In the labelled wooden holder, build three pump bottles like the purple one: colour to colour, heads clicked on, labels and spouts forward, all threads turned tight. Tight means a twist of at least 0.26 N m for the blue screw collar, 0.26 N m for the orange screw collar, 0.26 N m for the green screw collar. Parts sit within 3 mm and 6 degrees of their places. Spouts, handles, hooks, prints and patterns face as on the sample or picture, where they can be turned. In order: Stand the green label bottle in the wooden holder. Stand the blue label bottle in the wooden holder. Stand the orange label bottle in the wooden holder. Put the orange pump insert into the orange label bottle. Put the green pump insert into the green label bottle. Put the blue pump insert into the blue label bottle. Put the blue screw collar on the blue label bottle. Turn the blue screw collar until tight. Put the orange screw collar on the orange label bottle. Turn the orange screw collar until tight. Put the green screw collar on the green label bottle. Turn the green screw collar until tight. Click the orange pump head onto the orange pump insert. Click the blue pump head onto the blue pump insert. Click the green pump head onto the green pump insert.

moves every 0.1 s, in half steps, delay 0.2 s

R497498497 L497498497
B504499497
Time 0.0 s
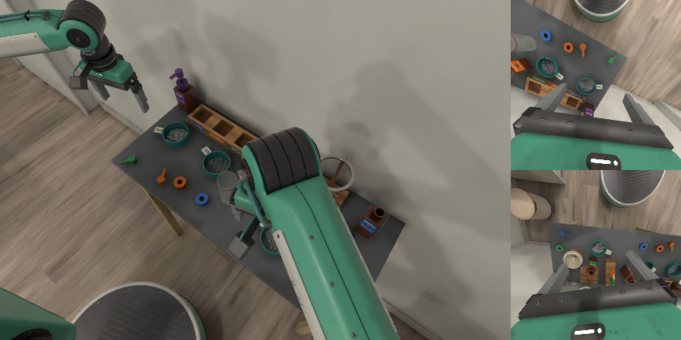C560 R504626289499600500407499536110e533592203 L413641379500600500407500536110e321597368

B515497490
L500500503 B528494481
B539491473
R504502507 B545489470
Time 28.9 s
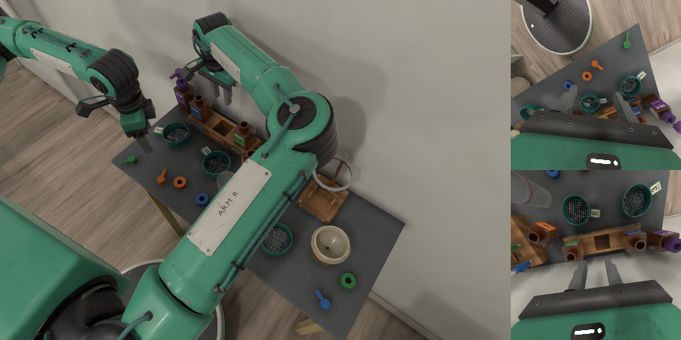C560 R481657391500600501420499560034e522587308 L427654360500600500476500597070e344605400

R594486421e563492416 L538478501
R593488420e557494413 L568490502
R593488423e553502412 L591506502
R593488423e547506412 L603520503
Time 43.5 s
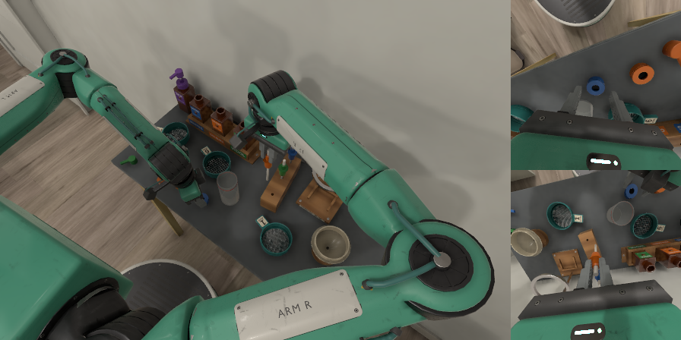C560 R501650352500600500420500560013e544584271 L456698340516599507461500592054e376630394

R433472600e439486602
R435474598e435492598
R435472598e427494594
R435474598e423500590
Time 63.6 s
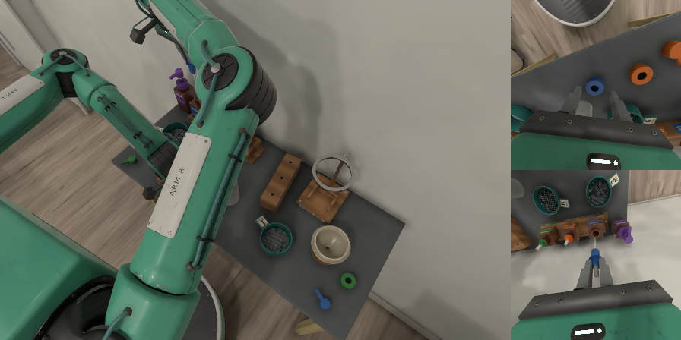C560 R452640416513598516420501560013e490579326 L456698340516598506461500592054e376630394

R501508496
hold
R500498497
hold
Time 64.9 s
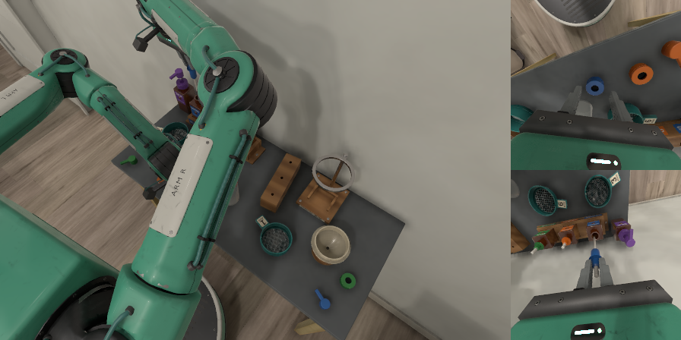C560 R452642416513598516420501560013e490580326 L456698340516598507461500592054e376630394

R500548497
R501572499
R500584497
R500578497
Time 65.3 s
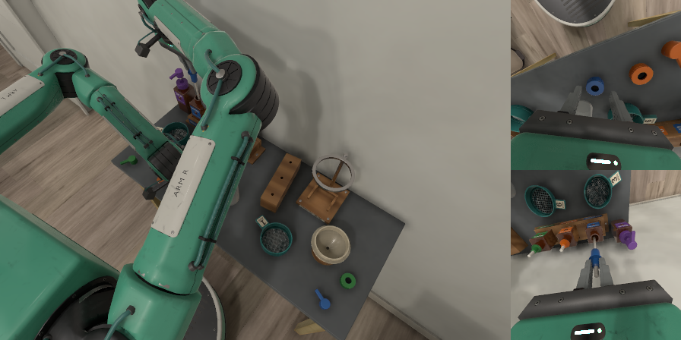C560 R452649416512598517420500560013e492585327 L456698340516598507461500592054e376630394

R500560497
R500546497
R499536496
R500530497
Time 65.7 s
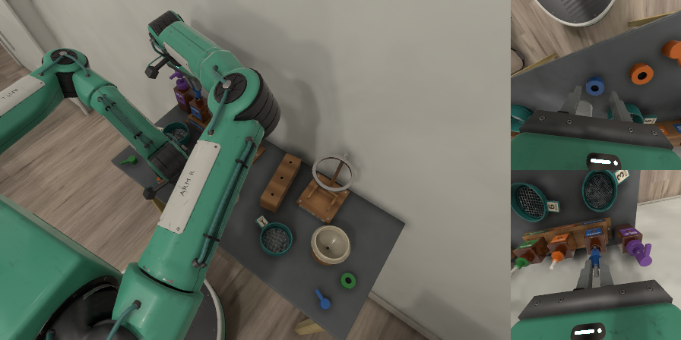C560 R452665416512598517420500560014e493592329 L456698340516598506461500592054e376630394

R500524497
R500514497
R500504497
hold
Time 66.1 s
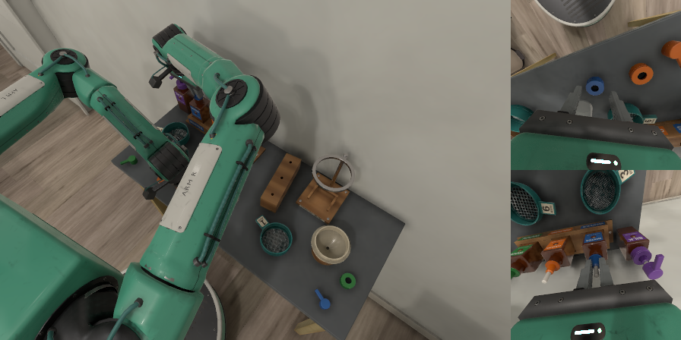C560 R452672416512598517420500560014e493595330 L456698340516598506461500592054e376630394

hold
R500500497500500500515 L501516496
R500496497 L503534497
R500476497 L503534497e504514496
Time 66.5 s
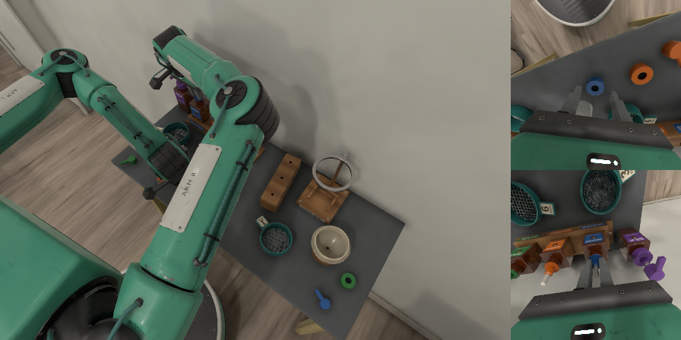C560 R452672416512598517420500560026e493595330 L456699340516598507461500592054e377631394

R500450497 L500522497500500500480
R503430491500502500500 L499510496
R508422486500506500526
R525432469500510500500e524456476 L500500497
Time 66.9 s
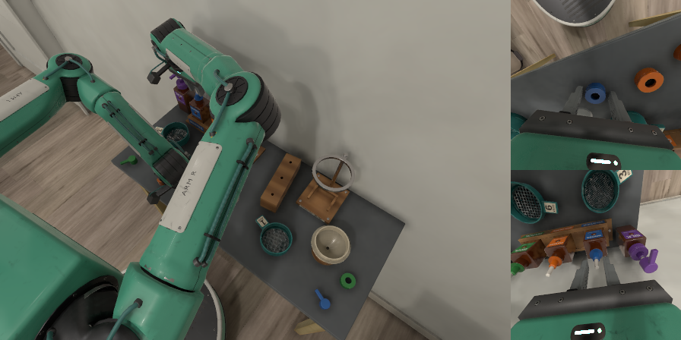C560 R453661415513598517421500561039e493590328 L456705340516599506461500592038e377633393

R542448449499512501500e545456463
R560468427499516501500
R573484412499522501500
R577496404497526503500
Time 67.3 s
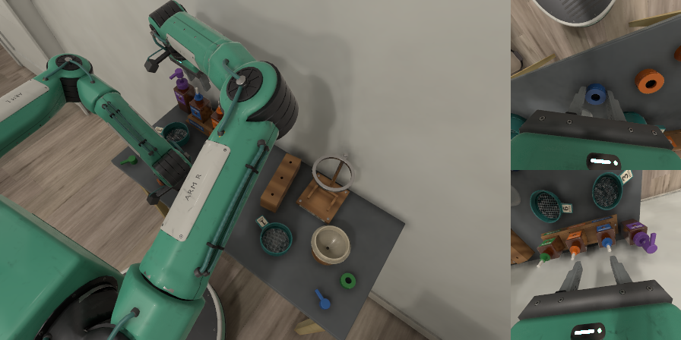C560 R461652405514598515427500568054e503580320 L456705340516599506461500592038e377633393

R577504402497528503500
R577506402497528503500e573486426
R578506400496530504500e568488421
R578508400496534504500
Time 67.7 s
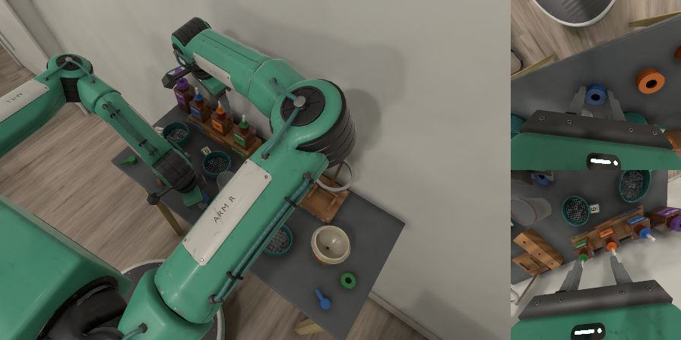C560 R477652384514598512442499581054e521576303 L456705340516599506461500592038e377633393

R577508402497534503500
R578508403497534503500
R578508403496536504500e554504408
R577506402496538504500
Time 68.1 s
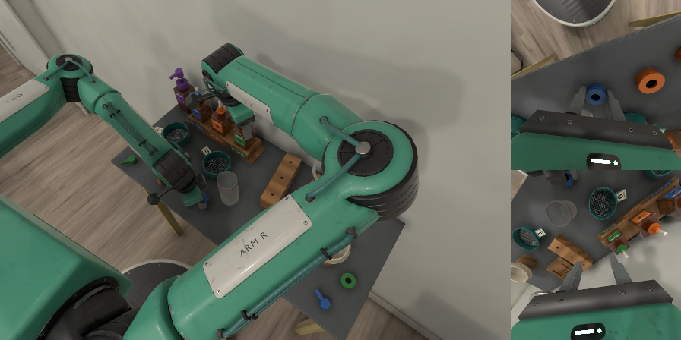C560 R494654362513599506464499593054e535575283 L456705340516599506461500592038e377633393

R577506402497538503500
R575506403499538504500
R575506403499538504500e534524388
R575506403499538504500
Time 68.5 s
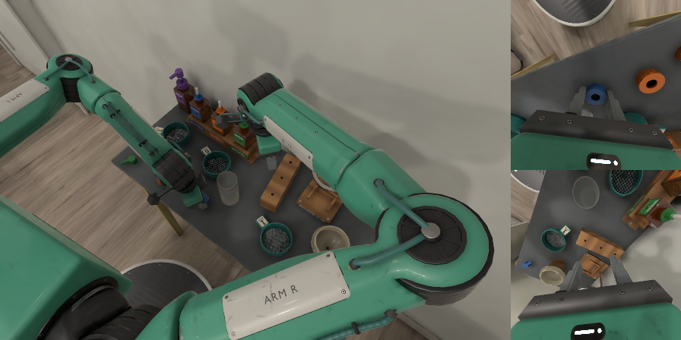C560 R511656341511599502492499600054e546579259 L456705340516599506461500592038e377633393

R574506404499536504500e527558384
R574506404500536503500e520568382
R575506403500536503500
R574506404500536503500e499572387
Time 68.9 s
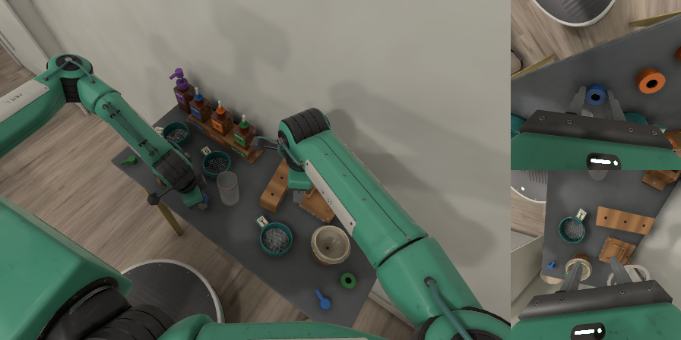C560 R528657319507600500520499598054e551590232 L456705340516599506461500592038e377633393

R574506404500536503500
R575510406500534503500
R573516409500530503500
R564530420499526501500
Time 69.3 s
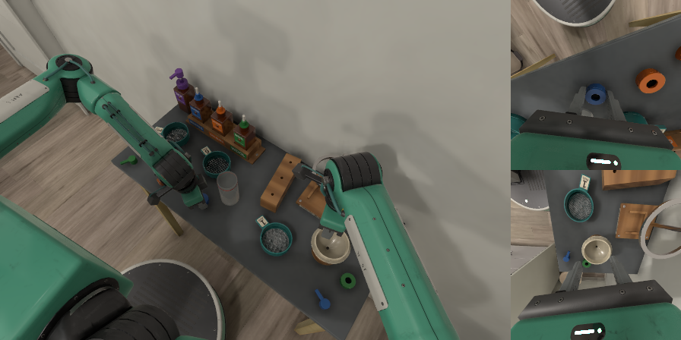C560 R544660298503600499545499589054e548606206 L456705340516599506461500592038e377633393

R554544433500524500500
R540560450500522500500
R528576463501520501500
R515590479501518501500
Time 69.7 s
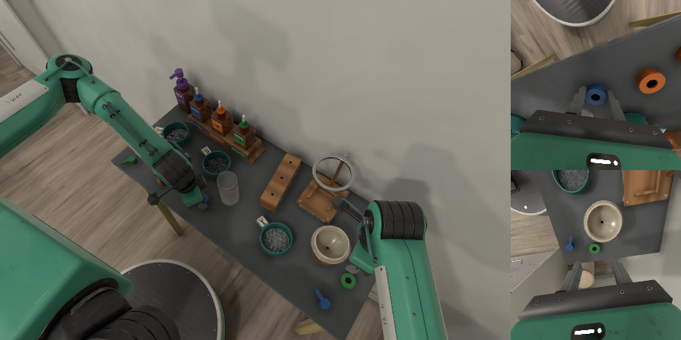C560 R556670283501600499561500579054e542617192 L456705339516599506461500592038e377633393

R506596489500518500500
R500588497500514500500
R499572499503510500500
R499550499503506500500
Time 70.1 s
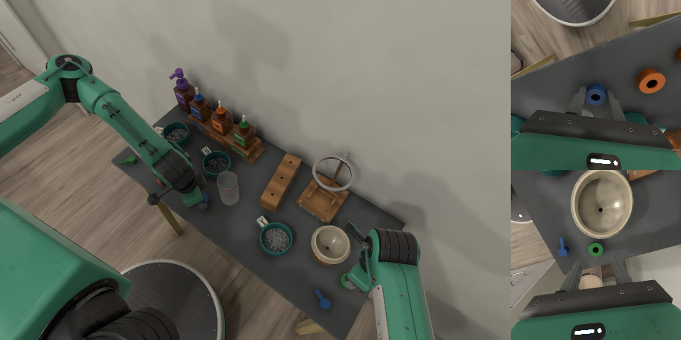C560 R558692280500600499572501570054e542618191 L456705340516599506461500592038e377633393

R497532500
R497516500
R497504500
hold
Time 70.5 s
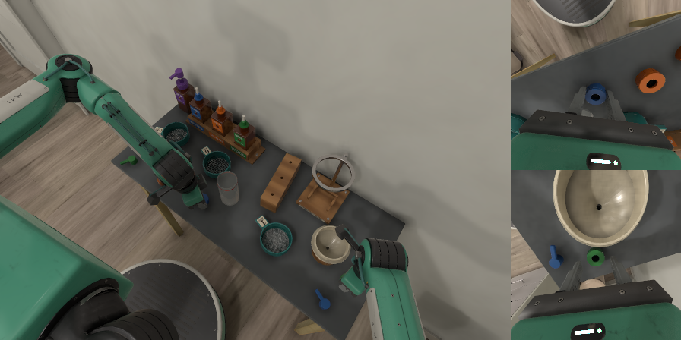C560 R558699280500600500573500568054e542617192 L456705340516599506461500592038e377633393

hold
hold
hold
R497496500
R496496501
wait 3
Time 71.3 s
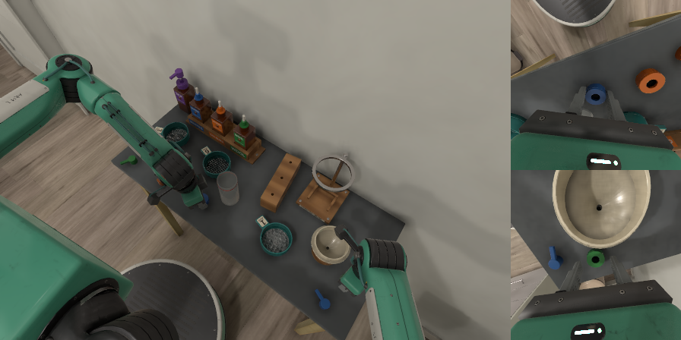C560 R558699280500600500573500568054e543617192 L456705340516599506461500592038e377633393

L497478500
L499452504500498500500
L497434523500484500500
L496426544500466500500
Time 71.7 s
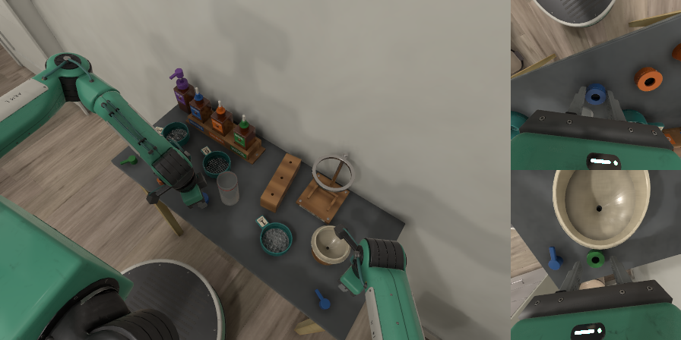C560 R558699280500600500573500568054e543617192 L456700340516599507460500592038e377631394

L494428569500448500500e475460512
L492436585500434500500e468462513
L491444589501428499500e470468510
L491452586503428500500
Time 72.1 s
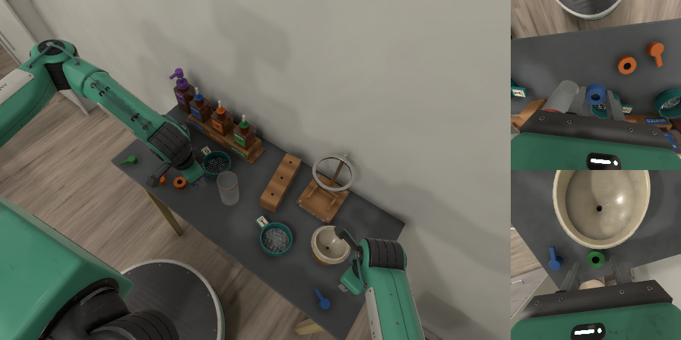C560 R558699280500600500573500568054e543617192 L455685354512599511430501571038e370623397

L492456582501428501500
L491460578500426500500
L492460576501426499500
L491460575500428500500e496480501
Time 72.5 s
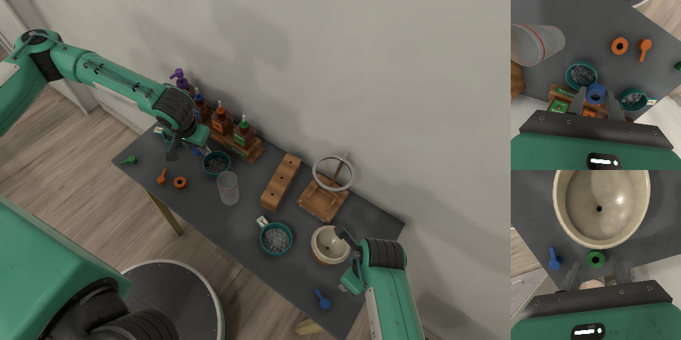C560 R558699280500600500573500568054e543617192 L454675373504599516403500522038e366618398

L491458575500428500500e499476501
L491458578503426500500e500482500
L491458581503428500500e507482499
L491456586500428500500e504480499
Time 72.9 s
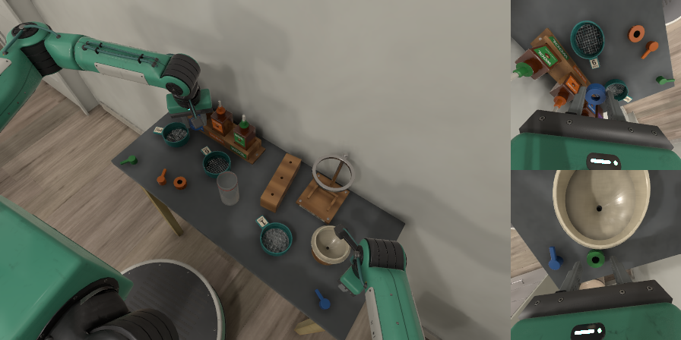C560 R558699280500600500573500568054e543617192 L453667390494599516406500467038e365614398

L491456589500434500500
L491462586503444500500
L494478569503460500500
L495490551501474499500
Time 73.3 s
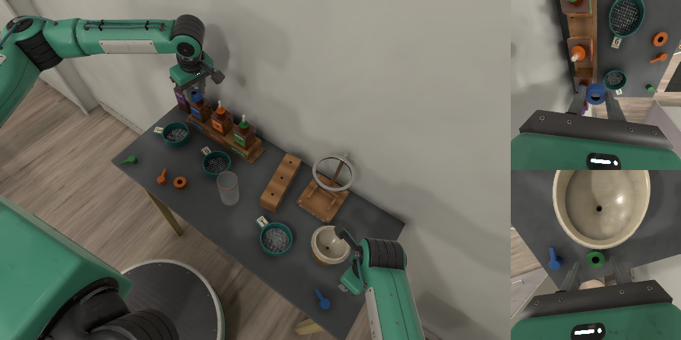C560 R558699280500600500573500568054e543617192 L451658409487599511433499426038e366610398

L496504527
L496512510
L497510500500500500500
hold
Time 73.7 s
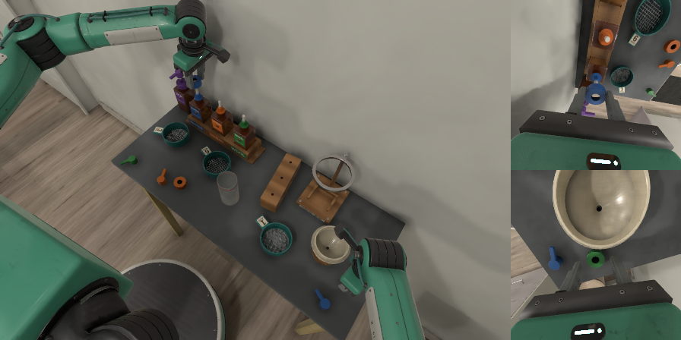C560 R558699280500600500573500568054e543617192 L451659416486599510442500418038e367610398

L499500499
hold
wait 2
L496516499
L496536501
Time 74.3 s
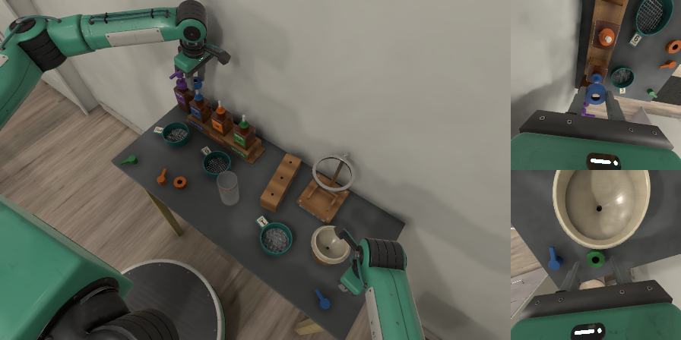C560 R558699280500600500573500568054e543617192 L451659416486599510443500418038e367611398

L496544501e506518500
L497542500
L497536500
L497526500501508499500
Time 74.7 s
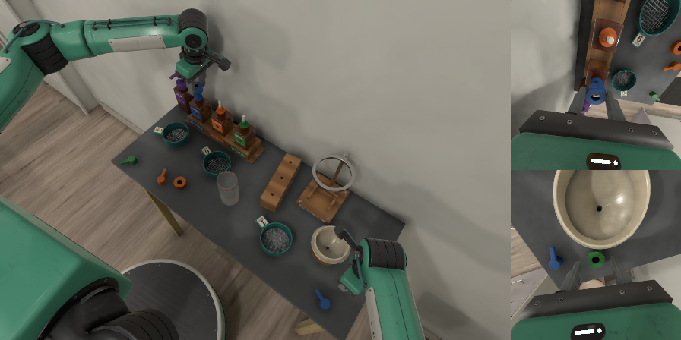C560 R558699280500600500573500568054e543617192 L451668417486599510443500418038e367615398

L497514500501546499500
L497510500500586500500e482498504
Re503502506 L497512500500604500500e473498505
L497504497500608500500e468502505
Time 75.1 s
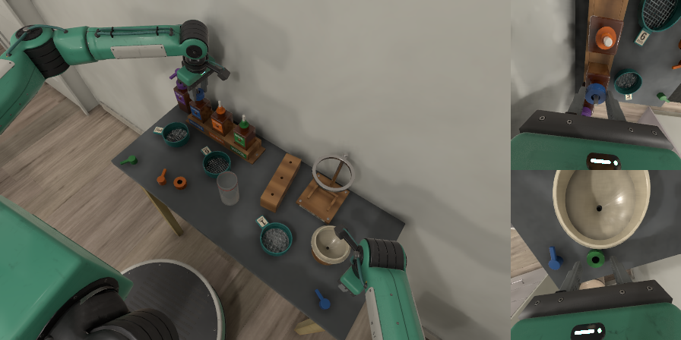C560 R558699280500600500573500568054e542618192 L451672417490598514418500442038e364616399

L494504497500608500500
L493506501500608500500e465502505
L496506501500608500500
L499506501500608500500
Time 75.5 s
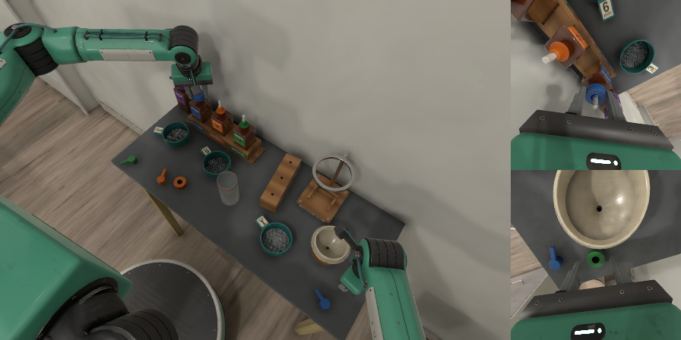C560 R558699280500600500573500568054e543617193 L451672416502598517400500510038e356615400

L500496503500608500500e482504502
L499496496500608500500
L497498497500608500500
L494502500500608500500e497510500
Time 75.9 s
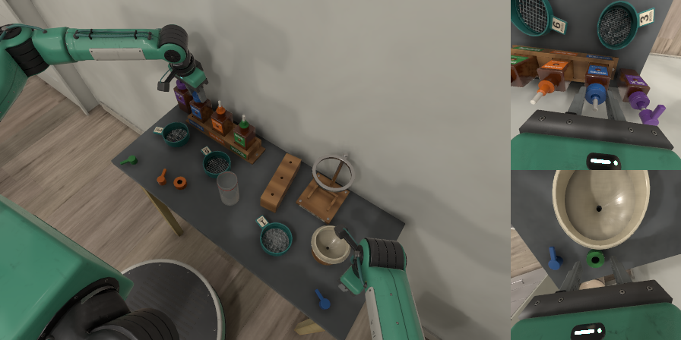C560 R558699280500600500573500568054e542617192 L451673417515598509448500585038e351617400

L497504500500608500500
L500502500501606499500
L500502500500606500500e524508498
L500500500500602500500
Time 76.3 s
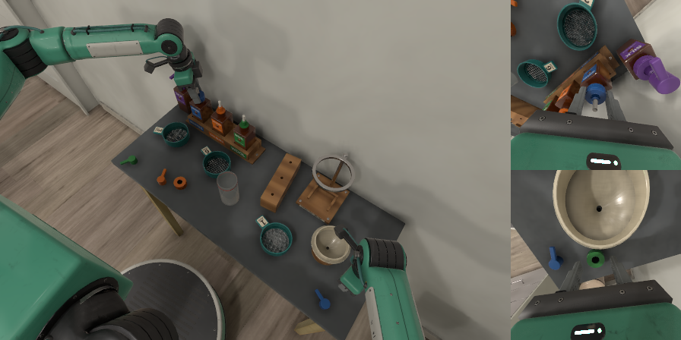C560 R558699280500600500573500568054e543617192 L451674417517599497516500599038e351620400

L499500499501564499500
hold
hold
hold
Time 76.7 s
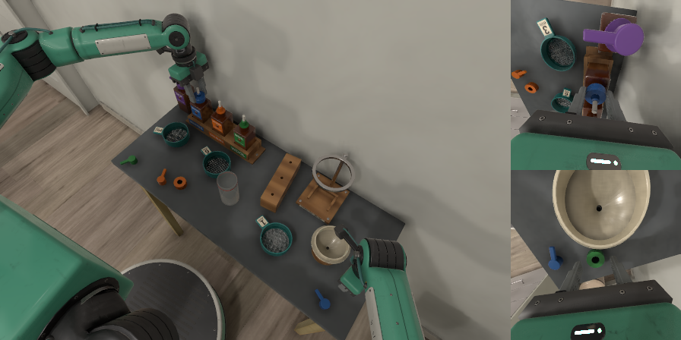C560 R558699280500600500573500568054e542617192 L451674417512599488568501573038e354620400

L497500500497454506510e503492500
L497500500494406514500
L497500500493388516500
L496500499493386516500e514490500
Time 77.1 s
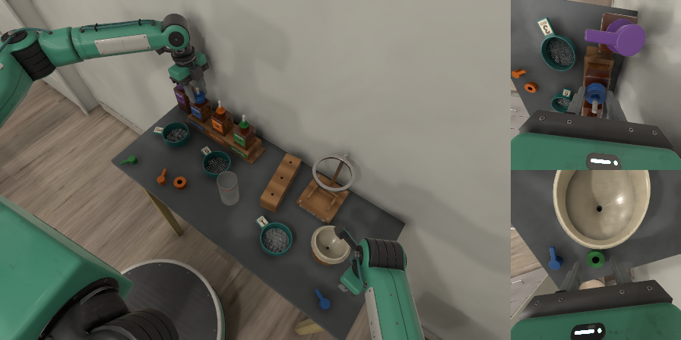C560 R558699280500600500573500568054e542617192 L451675417511599490539505592048e354619400

L496498499494386514500
L497496500497384514500
L496500499497386511500e514494500
L497500500499386510500
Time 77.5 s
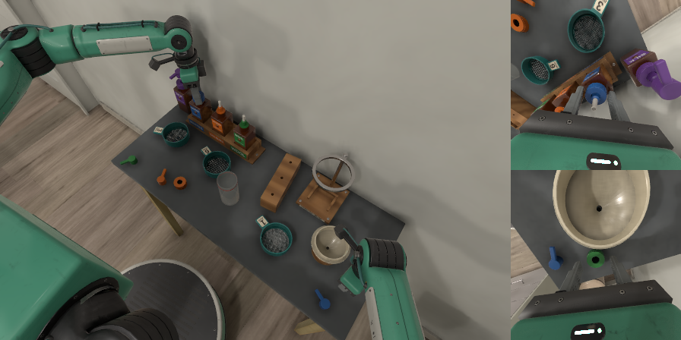C560 R558699280500600500573500568054e543617192 L451675417507600494454509588048e356617400

L496498499500386508500e514492500
L496498499500386508500
L496498499501384507500e511492500
L496500499503384506500
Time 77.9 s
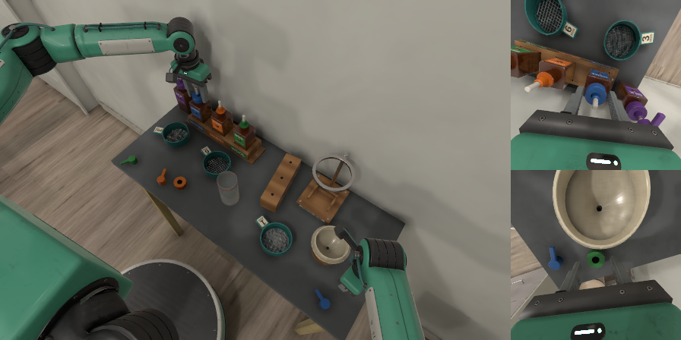C560 R558699280500600500573500568054e543617192 L450675417503600498405504532048e358615400

L499498499503386503500
L497500497501386501500e506500500
L497500497500384500500
L499498499499392499500e504498501
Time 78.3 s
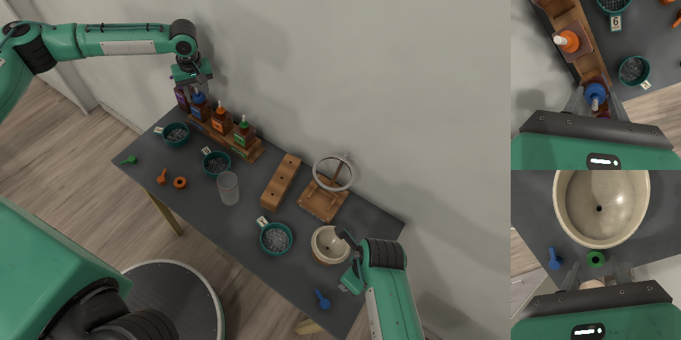C560 R558699280500600500573500568054e543617192 L450675417500600501421500439048e359614399

L499500499500434500500
L499498499501486499487
L497498497501546499500
L496498499500592500500
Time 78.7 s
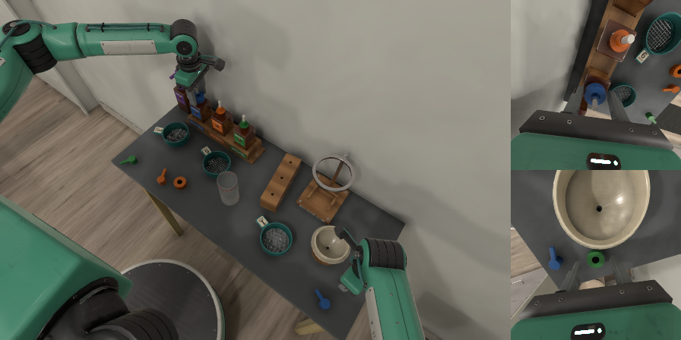C560 R558699280500600500573500568054e543617192 L450675417500600501460500408047e359614399

L497498500499612501500e506502500
L497498500500616500500
L497498497500616500500e503500500
L496498499500616500500
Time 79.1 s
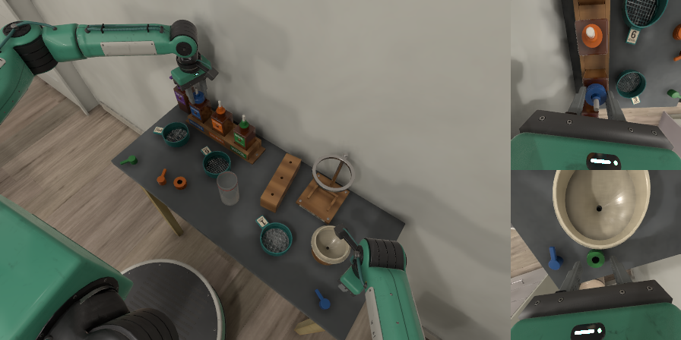C560 R558699280500600500573500568054e543617192 L451675417500600501407501464038e359615399

L497498500500618500500e507502501
L497498500501616501500
L499498499501616501500e506500500
L497498497500616500500
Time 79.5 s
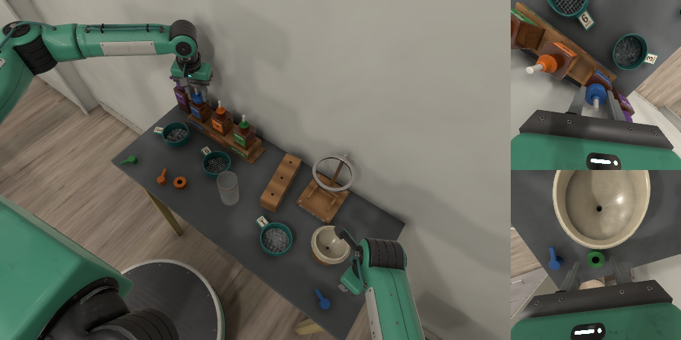C560 R558699280500600500573500568054e542617192 L450675417501600500408500540038e359615399

L497498497500618500500e504500501
L499498499500616500500
L499498499499616501500
L497498497500616500500e507500501
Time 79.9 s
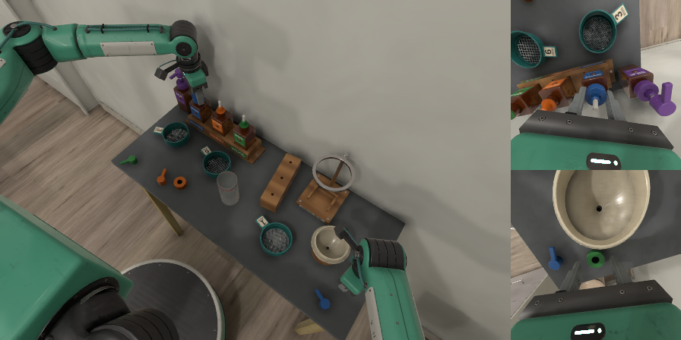C560 R558699280500600500573500568054e542617192 L450676417500600501473499596038e359615399

L497498497500616500500
L496498499500616500500
L496498499500616500500e507500501
L497498497499608501500
